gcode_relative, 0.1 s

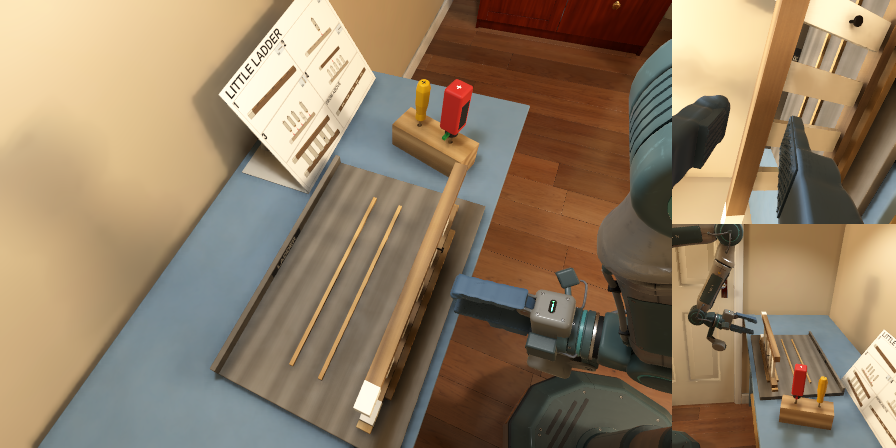R 505 168 168, 92 26 -31, -30 -9 -95, 44. Base. Camera 451 423 800, 41 -32 -85, -75 -66 -11

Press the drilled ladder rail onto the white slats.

M2
